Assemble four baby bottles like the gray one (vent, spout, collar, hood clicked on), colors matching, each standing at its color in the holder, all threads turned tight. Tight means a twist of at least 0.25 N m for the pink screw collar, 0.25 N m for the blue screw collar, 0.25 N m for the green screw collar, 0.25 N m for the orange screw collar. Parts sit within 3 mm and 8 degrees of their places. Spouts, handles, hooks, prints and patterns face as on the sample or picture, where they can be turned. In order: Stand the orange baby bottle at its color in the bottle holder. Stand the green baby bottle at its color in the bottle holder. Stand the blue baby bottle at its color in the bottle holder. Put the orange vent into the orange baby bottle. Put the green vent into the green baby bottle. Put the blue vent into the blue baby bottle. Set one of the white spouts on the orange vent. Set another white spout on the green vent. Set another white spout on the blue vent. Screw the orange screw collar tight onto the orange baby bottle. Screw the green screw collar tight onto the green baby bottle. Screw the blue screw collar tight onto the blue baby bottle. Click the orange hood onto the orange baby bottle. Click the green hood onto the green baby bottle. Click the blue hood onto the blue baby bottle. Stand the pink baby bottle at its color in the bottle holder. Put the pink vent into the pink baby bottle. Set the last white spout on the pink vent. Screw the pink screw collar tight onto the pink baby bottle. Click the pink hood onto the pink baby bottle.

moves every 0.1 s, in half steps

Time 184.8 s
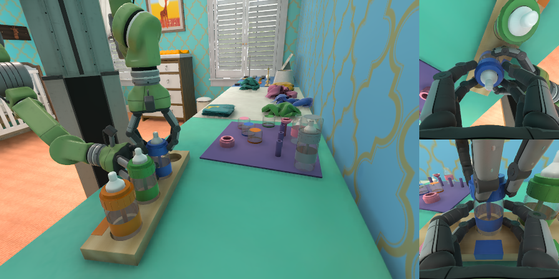C524 R461566364598514485485500401047t519468646i518531646m482531646r482469646e346513407 L462552364500600500403500474043t518530646i518471646m482472646r482528647e433491435

Ri499464486m499465487r499536486 Lt500499500i500501500m500501500r500498499
Lt500489498i500515496m500513496r500483495
Lt500480494i500529490m500526490r500470489
Lt500475491i500536485m500535485r500463484
Li500536485r500465485
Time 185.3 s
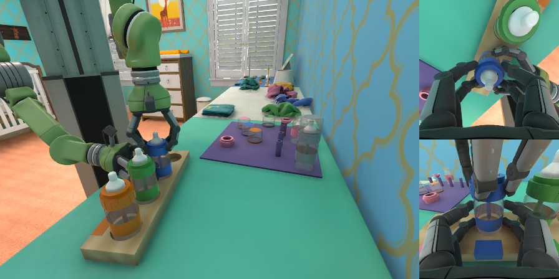C524 R461566364598514485485500401047t519468646i518531646m482531646r482469646e346513407 L462553364500600500403500474038t519527646i518473646m482476645r482525646e433491435

L498498501500508500500m500532486
Re500498500 L500498500500546500500e502516499
L500498500500586500500
L498498501500608500500
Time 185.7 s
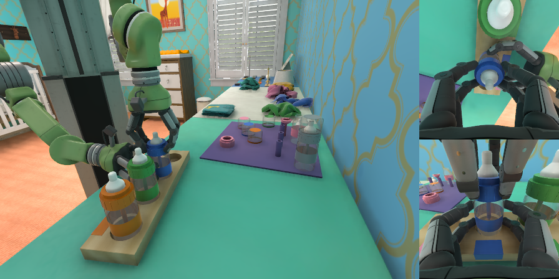C524 R461566364598514485484500401047t519468646i518531646m482531646r482469646e346512406 L462553364500600500400500505038t519527646i518473646m482476645r482525646e433493435

L498498501500614500500
L498498501500614500500
L498498501500612500500
L498498501500614500500
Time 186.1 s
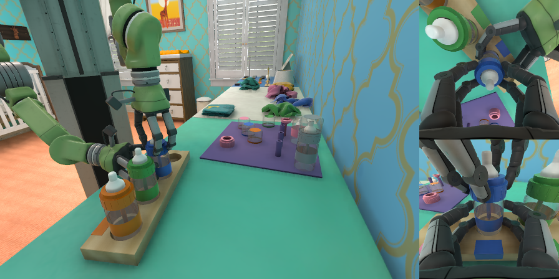C524 R461566364598514485484500401047t519468646i518531646m482531646r482469646e346512407 L462553364500600500443500582038t519527646i518473646m482476645r482525646e433497435

L498498501500614500500
L498500501500614500500
L498500501500612500500
L498498501500612500500
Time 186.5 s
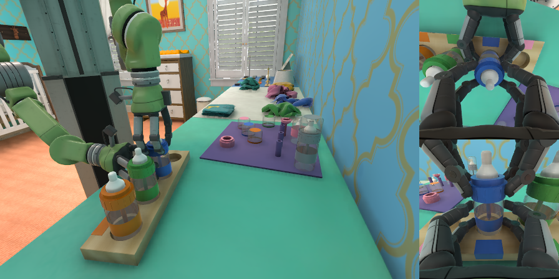C524 R461566364598514485484500401047t519468646i518531646m482531646r482469646e346513407 L462553364500600500522500598038t519527646i518473646m482476645r482525646e433500434

L499498503500614500500
L499498503500614500500
L499500503500612500500
L498500504500612500500
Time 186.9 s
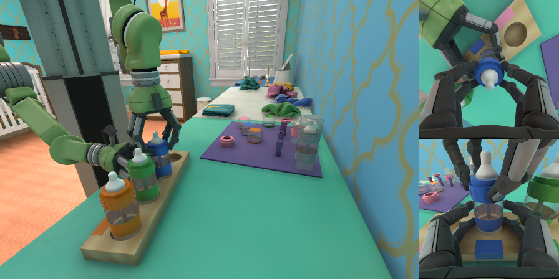C524 R461566364598514485485500401047t519468646i518531646m482531646r482469646e346513407 L462553364500600500580500560038t519527645i518473646m482476645r482525646e433503434

L498498504500614500500
L499498503500614500500
L499498503500614500500
L499500503500612500500
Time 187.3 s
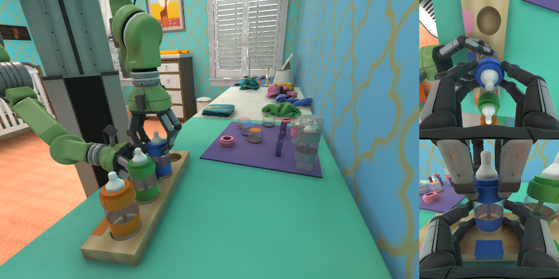C524 R461566364598514485485499401047t519468646i518531646m482531646r482468646e346512407 L462553364500600500596500472038t519527645i518473646m482476645r482525646e433506434

L499500503500608500500
L499498503499584498500
L499498503499558498500
L499498503500544500500
